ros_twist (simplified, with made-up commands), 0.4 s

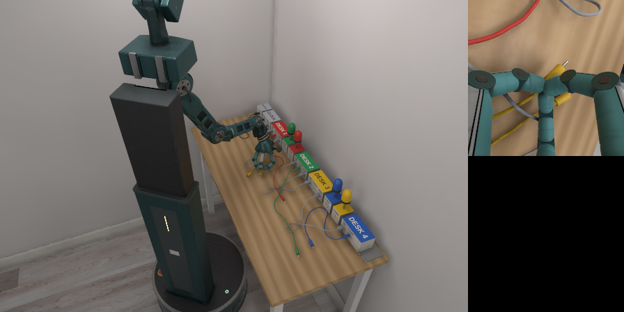R 321 -268 35, -59 -3 -80, -45 84 30, 1, tips 0 -10 137, 5 3 134, -9 5 137. Base. Camera -925 -587 1287, 70 26 -67, 32 -95 -4

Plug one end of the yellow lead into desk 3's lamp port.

twist: {linear: {x: 0.022, y: 0.012, z: 0.031}, angular: {x: 0.00, y: 0.00, z: 0.00}}
gripper: {position: 0.000}
thumb: {thumb_x: 0.000, thumb_y: 0.005, thumb_z: -0.005}
index: {index_x: -0.008, index_y: -0.005, index_z: -0.007}
middle: {middle_x: 0.008, middle_y: -0.005, middle_z: -0.007}
cmd_vel: {linear: {x: 0.000, y: 0.000}, angular: {z: 0.000}}
